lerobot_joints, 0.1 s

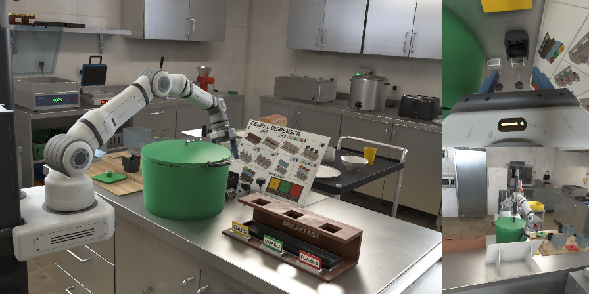R joints -14 55 60 -27 70 105, 754 77 139, 6 -42 -91, 99 15 0, 75. Torso joints 589. Base. Camera -387 -1312 641, 60 76 -25, 79 -61 5
{"j1.pos": -14.0, "j2.pos": 54.7, "j3.pos": 59.8, "j4.pos": -26.5, "j5.pos": 70.1, "j6.pos": 105.2, "grip.pos": 68, "t1.pos": 589.0, "forward.pos": 0.0, "left.pos": 0.0, "turn_left.pos": 0.0}

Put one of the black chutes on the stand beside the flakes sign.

{"j1.pos": -15.8, "j2.pos": 57.9, "j3.pos": 57.1, "j4.pos": -25.9, "j5.pos": 70.5, "j6.pos": 107.4, "grip.pos": 68, "t1.pos": 589.1, "forward.pos": 0.1, "left.pos": 0.0, "turn_left.pos": 0.0}
